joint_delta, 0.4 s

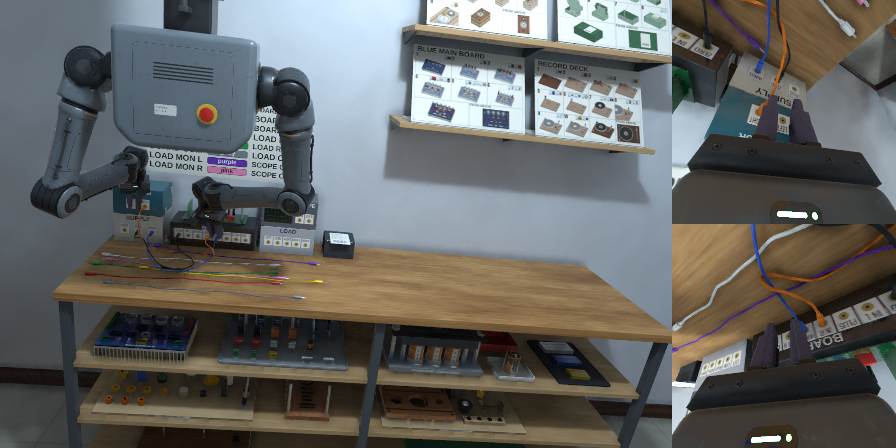R joints 19 13 -70 89 27 -83 64, 422 -23 891, 39 -16 -91, 38 93 1, 20. L joints -11 17 -14 116 13 -81 25, 434 267 973, 40 14 -91, -32 95 0, 20. Torso joints 605. Base. Camera -1291 -240 1549, 94 -12 -32, -9 -99 11

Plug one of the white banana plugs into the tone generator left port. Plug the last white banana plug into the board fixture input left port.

R513551458540597422590500 L533611370475638475675500 B500500500
